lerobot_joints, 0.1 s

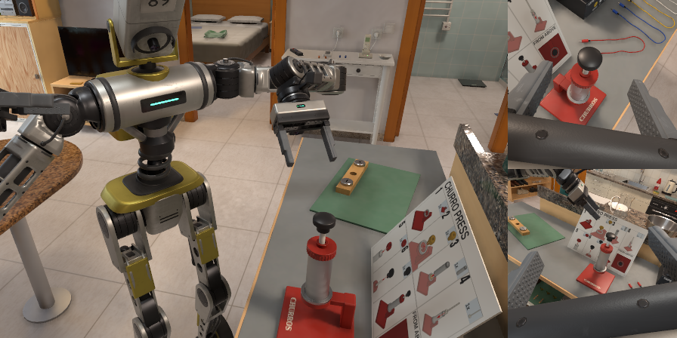R joints 13 50 57 131 -47 86 -33, 253 -263 513, 43 90 -11, 83 -34 43, 110. L joints 87 56 -69 129 60 -70 -128, 478 132 380, 74 -33 -59, -40 -91 0, 80. Torso joints 471. Base. Camera 946 -384 737, -68 54 -49, 62 79 0
{"right_j1.pos": 13.5, "right_j2.pos": 50.2, "right_j3.pos": 56.7, "right_j4.pos": 131.3, "right_j5.pos": -46.8, "right_j6.pos": 85.9, "right_j7.pos": -33.0, "right_grip.pos": 100, "left_j1.pos": 87.1, "left_j2.pos": 56.5, "left_j3.pos": -68.7, "left_j4.pos": 129.4, "left_j5.pos": 59.8, "left_j6.pos": -70.3, "left_j7.pos": -128.1, "left_grip.pos": 73, "t1.pos": 471.0, "forward.pos": 0.0, "left.pos": 0.0, "turn_left.pos": 0.0}

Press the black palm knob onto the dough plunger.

{"done": true}
